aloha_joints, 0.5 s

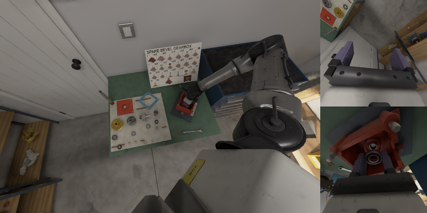R joints 67 79 -122 119 -128 47 54, 268 -421 902, 0 1 -100, 5 -100 -1, 39. L joints -23 135 28 92 130 -87 21, 486 395 1432, 0 0 -100, 0 100 0, 94. Torso joints 585. Base. Head -47 68. Camera 198 -42 1628, 25 -28 -93, -74 -68 0
[-0.404, 2.354, 0.494, 1.603, 2.276, -1.512, 0.366, 1.00, 1.168, 1.380, -2.129, 2.072, -2.237, 0.821, 0.937, 0.42, 0.585, 0.000, 0.000, 0.000, -0.829, 1.187]

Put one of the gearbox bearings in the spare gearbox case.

[-0.404, 2.354, 0.494, 1.603, 2.276, -1.512, 0.366, 1.00, 1.086, 1.298, -2.128, 1.974, -2.289, 0.736, 0.993, 0.33, 0.585, 0.000, 0.000, 0.000, -0.828, 1.187]
